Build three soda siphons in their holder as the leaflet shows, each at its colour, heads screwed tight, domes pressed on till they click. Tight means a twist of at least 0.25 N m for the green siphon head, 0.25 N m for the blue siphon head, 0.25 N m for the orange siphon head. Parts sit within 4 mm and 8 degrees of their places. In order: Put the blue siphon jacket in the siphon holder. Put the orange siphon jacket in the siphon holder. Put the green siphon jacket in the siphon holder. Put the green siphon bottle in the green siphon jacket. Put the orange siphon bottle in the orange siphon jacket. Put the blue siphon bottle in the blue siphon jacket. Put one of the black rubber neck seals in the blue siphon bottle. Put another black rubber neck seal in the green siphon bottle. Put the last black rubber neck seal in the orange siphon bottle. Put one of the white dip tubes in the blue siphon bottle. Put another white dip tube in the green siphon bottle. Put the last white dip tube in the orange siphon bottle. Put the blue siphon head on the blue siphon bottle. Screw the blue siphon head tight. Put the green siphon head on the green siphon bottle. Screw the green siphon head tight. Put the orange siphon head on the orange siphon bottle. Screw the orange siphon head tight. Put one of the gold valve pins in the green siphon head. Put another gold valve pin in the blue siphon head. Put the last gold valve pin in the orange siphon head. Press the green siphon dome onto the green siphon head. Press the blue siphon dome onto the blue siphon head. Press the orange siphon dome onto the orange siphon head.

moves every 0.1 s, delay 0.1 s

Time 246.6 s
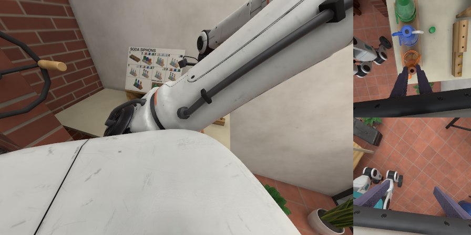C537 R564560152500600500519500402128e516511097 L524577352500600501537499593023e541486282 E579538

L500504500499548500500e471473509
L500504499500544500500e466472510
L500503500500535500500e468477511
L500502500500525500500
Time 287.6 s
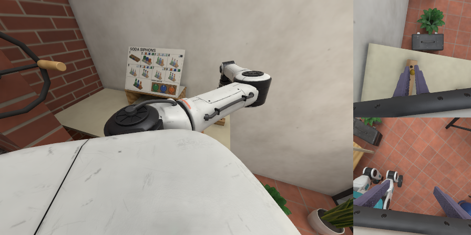C537 R564560152500600500519500402128e516511097 L572602399518598500497501400014e552529323 E579538

L465465463499506501500
L463468461499506501500
L462469460499506501500
L462469460499506501500
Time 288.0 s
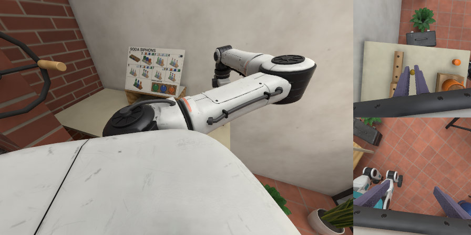C537 R564560152500600500519500402128e516511097 L559588385518598499490501401014e556521311 E579538

L462469460498506501500
L461469460498506502500
L461469461499505502500
L463470462499505501500
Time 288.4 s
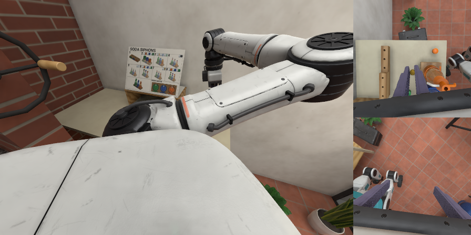C537 R564560152500600500519500402128e516511097 L542574368518598497481501402014e556512299 E579538

L468475467499504501500
L474481473499503501500
L483493483
L491503491499502501500
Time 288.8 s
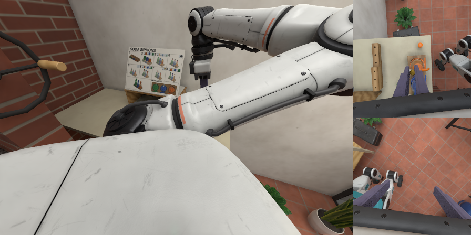C537 R564560152500600500519500402128e516511097 L528563353518598497476501403014e554504291 E579538

L496505497
hold
hold
hold
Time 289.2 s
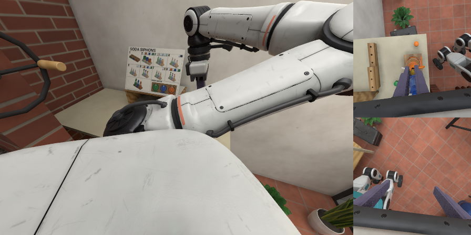C537 R564560152500600500519500402128e516511097 L526564351517598496474500403014e554504290 E579538

L499507500500500501500
L499514500
L500514500
L500510500
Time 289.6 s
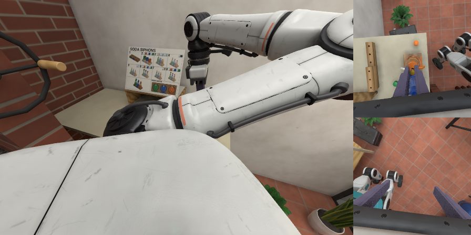C537 R564560152500600500519500402128e516512097 L526568351516599495474500403014e554506290 E579538

L499509499
L500510500
L500511500e501502499
L500510500
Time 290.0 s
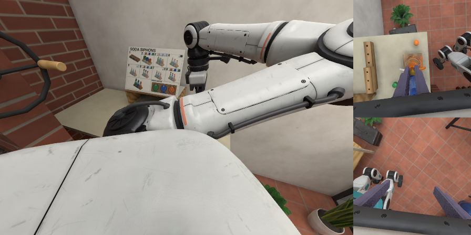C537 R564560152500600500519500402128e516512097 L526573351516599495474500403014e555508291 E579538

L500505500
hold
hold
L500500500500500501514
hold
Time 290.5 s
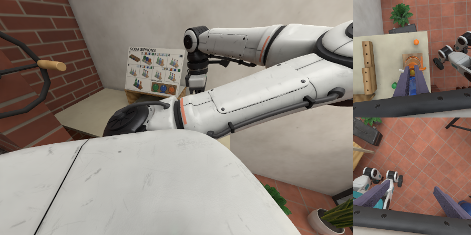C537 R564560152500600500519500402128e516511097 L526574351516599496474500403014e555509291 E579538

hold
hold
hold
hold
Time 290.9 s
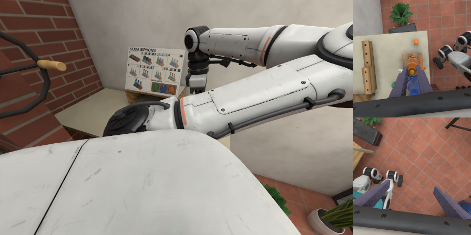C537 R564560152500600500519500402128e516511097 L526574351515599496474500403028e556509290 E579538

L500498500
L500489500
L499479501500500499524
L496473507500501500500
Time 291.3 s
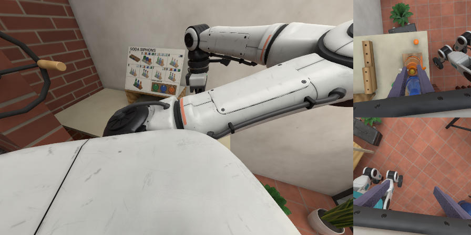C537 R564560152500600500519500402128e516511097 L526572351515599496474500403028e555508290 E579538

L492473515500503500500
L486488527500504500500
L479504538500504500500
L475516545500505500500
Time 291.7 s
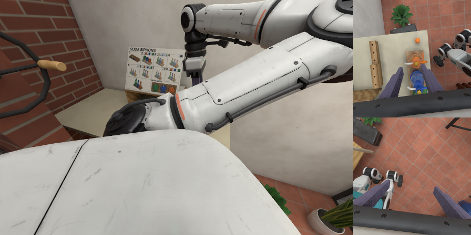C537 R564560152500600500519500402128e516512097 L522563358516599495471500404052e552502298 E579538

L474522548500505499500
L474527548501505500500e479504552
L476532545501505500500
L481536536501505500500
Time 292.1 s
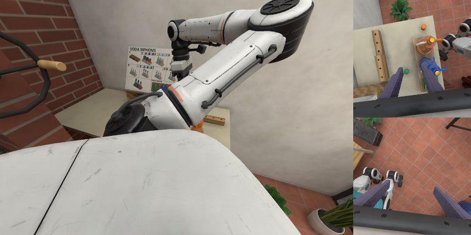C537 R564560152500600500519500402128e516512097 L511572378515599493463499407052e544502321 E579538

L486540526501505500500
L492542516502504500500
L495544510502504500500
L497545504501503500500
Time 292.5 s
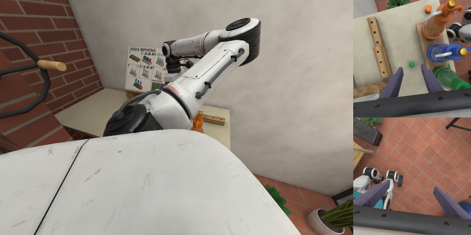C537 R564560152500600500519500402128e516512097 L504591390515598492456499410052e537512337 E579538

L499545501501503500500
L500544500501503500500
L500542500500502500500
L500533500500502500500
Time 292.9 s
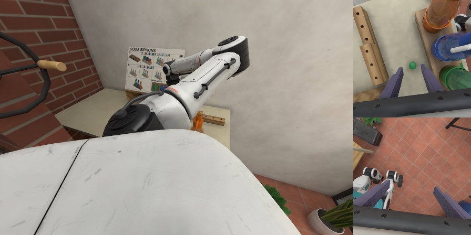C537 R564560152500600500519500402128e516512097 L504611391515598491451500413052e536520342 E579538

L500523500
L500511500
L500503500
hold
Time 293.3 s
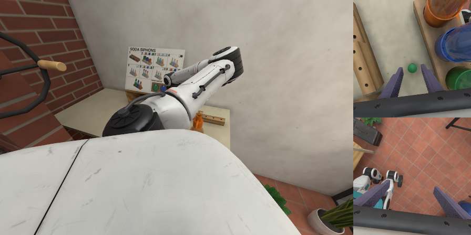C537 R564560152500600500519500402128e516512097 L504620391515598491450500413052e536523343 E579538

hold
L501510500501500500500
L501521500
L500524499
L500521500
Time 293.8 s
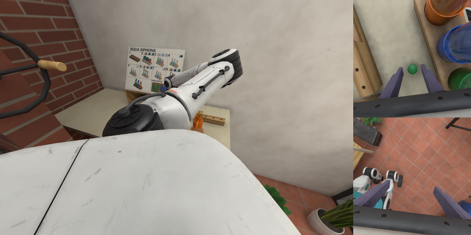C537 R564560152500600500519500402128e516512097 L504624391515599492450500413052e536525344 E579538

L500512500
hold
hold
L500500500500500500466
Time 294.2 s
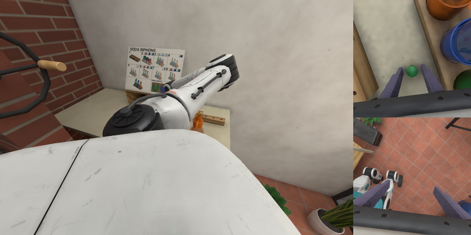C537 R564560152500600500519500402128e516512097 L504630391515599492450500413052e535528345 E579538

hold
hold
hold
hold
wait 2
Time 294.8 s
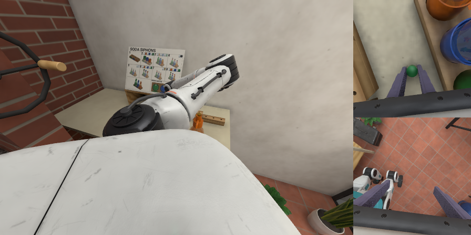C537 R564560152500600500519500402128e516512097 L504630391515599492450500413030e535528345 E579538

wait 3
L500488500
L500475500500501500500
L500460499500503500500
L500449499500504500500
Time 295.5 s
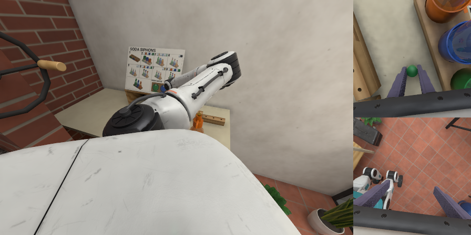C537 R564560152500600500519500402128e516512097 L504622391515599492449501414030e536523343 E579538

L499442498499505500500
L496440496499506500500
L489440491499506500500
L481443485499507500500
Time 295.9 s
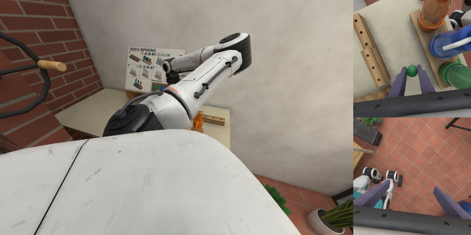C537 R564560152500600500519500402128e516511097 L502597390514599491442501418030e537511337 E579538

L473449478499507500500
L467455473499507500500
L464460469499506500500
L463464469499506501500
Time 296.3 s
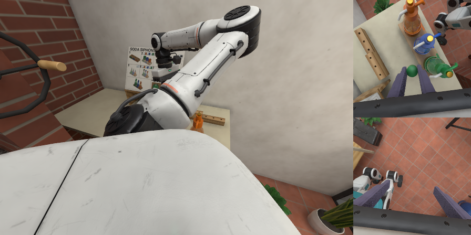C537 R564560152500600500519500402128e516511097 L490575380513599490435501424030e533500334 E579538

L467470472499505501500
L473478478499503500500
L482491486499502500500
L490502492499502501500
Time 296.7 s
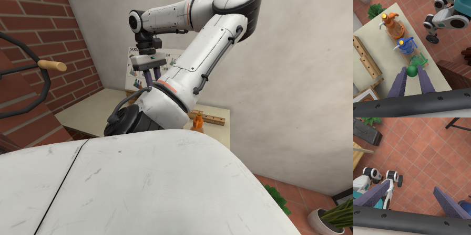C537 R564560152500600500519500402128e516512097 L477563369513599489430501428030e529494333 E579538

L496505497
L499502499
hold
hold
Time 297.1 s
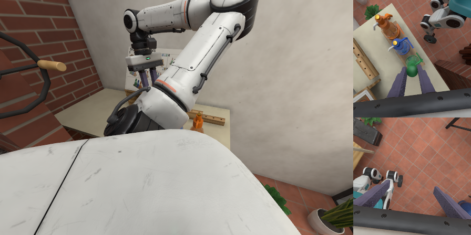C537 R564560152500600500519500402128e516512097 L475564368512599488429500429030e529494333 E579538

L500509500
L500517500500500499500
L500518500e498501503
L500516501
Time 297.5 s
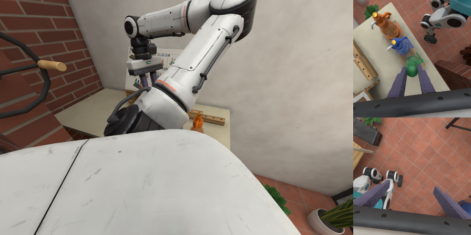C537 R564560152500600500519500402128e516512097 L475569367513598488429500429030e529495334 E579538

L500513500
L500511500
L500510500
L500510500
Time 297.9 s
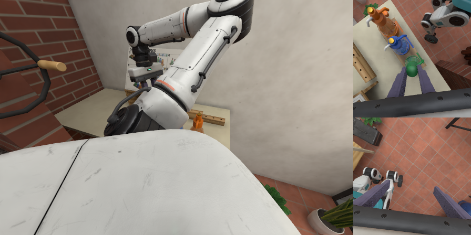C537 R564560152500600500519500402128e516512097 L475575368513598488429501429030e529496335 E579538

L500507500
hold
hold
L500501501
hold
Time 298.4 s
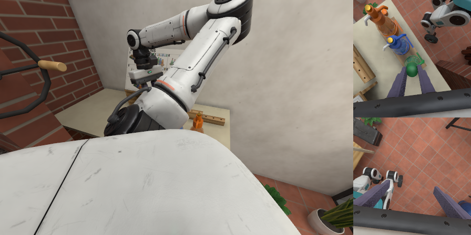C537 R564560152500600500519500402128e516512097 L475576368513598488429501429030e529497336 E579538

hold
L500501500
L500500500
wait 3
L500500500500500500515
L500500500500500500513
hold
hold
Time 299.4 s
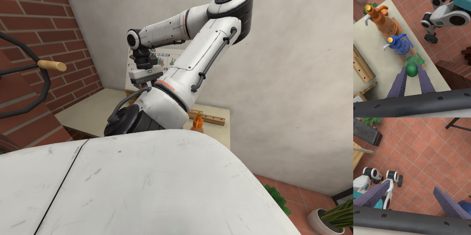C537 R564560152500600500519500402128e516512097 L475576368513598488429500429030e529497336 E579538

hold
hold
hold
L500495500
L500486500
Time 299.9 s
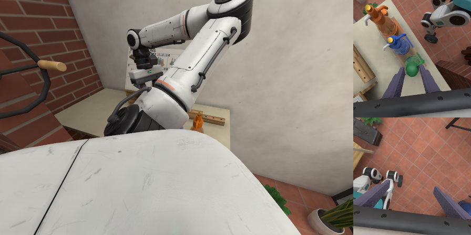C537 R564560152500600500519500402128e516512097 L475576368513598488429500429043e529496335 E579538

L499479501500504500500
L496475503499510500509
L490483508499515499500
L482498514499519499500
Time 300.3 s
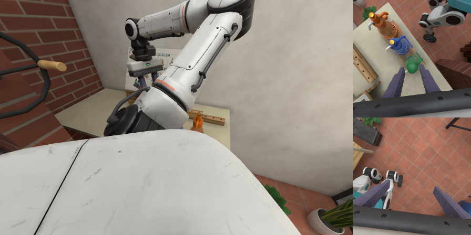C537 R564560152500600500519500402128e516512097 L474567369511598486422500437043e526493335 E579538

L472512521498526499500
L465521527498533499500
L462525529498537499500
L462525529498538500500
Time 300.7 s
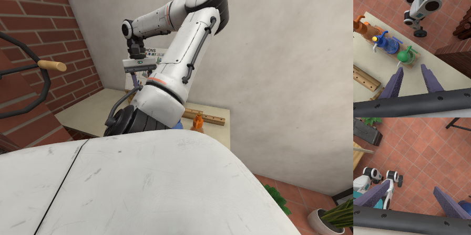C537 R564560152500600500519500402128e516512097 L461573379506598479403501475052e511494346 E579538

L463524529498539501500
L464523528499539501500
L465523528499539501500
L464522528499539501500
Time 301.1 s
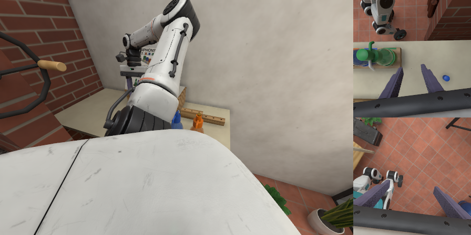C537 R564560152500600500519500402128e516512097 L445583391492597476406501534052e498501354 E579538

L464522529499539502500
L465522530499539502500
L464523531499539502500
L463524532500539503500
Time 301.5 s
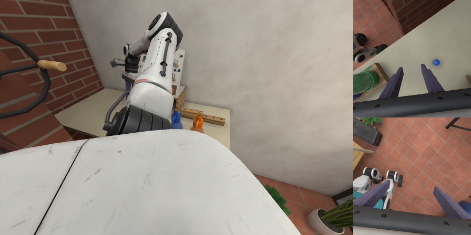C537 R564560152500600500519500402128e516512097 L429593404478596482442501581052e487509360 E579538

L465526531500538503500
L469530529500538503500e483520506
L476535523501535503500e488518505
L483538517502530502500e492517504
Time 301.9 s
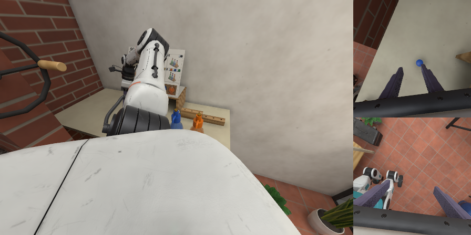C537 R564560152500600500519500402128e516512097 L416604416469595495489502599052e480516362 E579538

L490533510501522502500e495514503
L495524505501514502500e497509502
L499515502501507501500
L500506500501502500500
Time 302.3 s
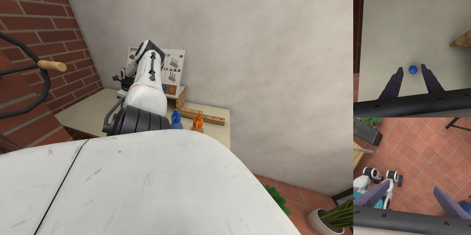C537 R564560152500600500519500402128e516512097 L411618421467594507524501597052e477522363 E579538

hold
hold
L500502500500500500500
L499511500
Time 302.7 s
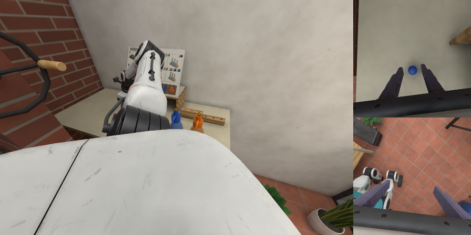C537 R564560152500600500519500402128e516511097 L411619421467594509526500597052e477522364 E579538

L499520499
L500523500
L500520500
L500512500
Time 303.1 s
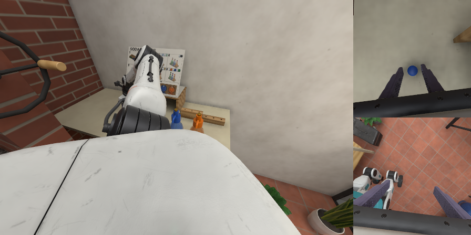C537 R564560152500600500519500402128e516511097 L411627421467594508526500597052e475527364 E579538

hold
hold
L500500500500500500466
L500500500
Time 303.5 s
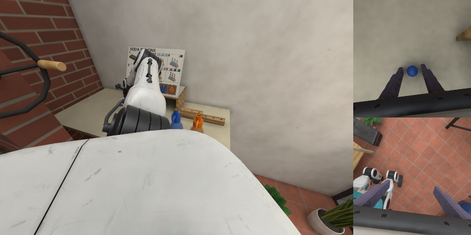C537 R564560152500600500519500402128e516511097 L411629421467594509526500597052e474528364 E579538

hold
hold
hold
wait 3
L500489500
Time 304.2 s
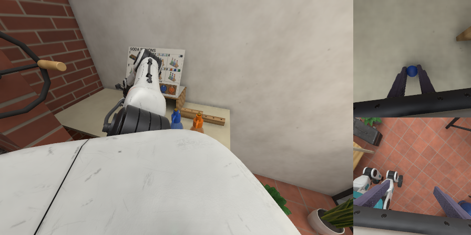C537 R564560152500600500519500402128e516511097 L411629421467594509526500597029e474528364 E579538

L500476500
L500461500500498500500
L500451499500496500500
L502444499500495500500
